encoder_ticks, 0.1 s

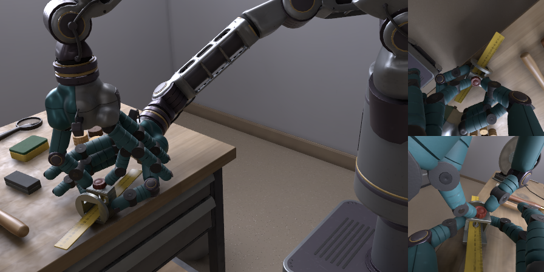R joints -45 100 13 41 68 37 -40, 445 828 838, -26 90 -34, 92 33 20, 56, tips 0 -42 221, 37 125 232, 0 42 226, -37 125 232. L joints 24 36 -47 81 19 55 161, 448 827 897, 0 0 -100, 64 77 0, 26, tips 0 28 231, 37 -153 216, 0 -26 234, -37 -152 217. Torso joints 29. Camera -296 1253 1423, 61 -64 -47, -74 -67 -5
1538,3188,2192,2520,2820,2473,1587,56,0,-42,221,37,125,232,0,42,226,-37,125,232,2316,2455,1511,2974,2266,2675,3877,26,0,28,231,37,-153,216,0,-26,234,-37,-152,217,29

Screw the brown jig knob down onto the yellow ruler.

1538,3188,2193,2520,2820,2472,1586,41,0,-33,218,37,125,232,0,27,221,-37,126,232,2343,2440,1560,2973,2224,2668,3689,11,0,22,229,37,-144,223,0,-15,230,-37,-141,224,29
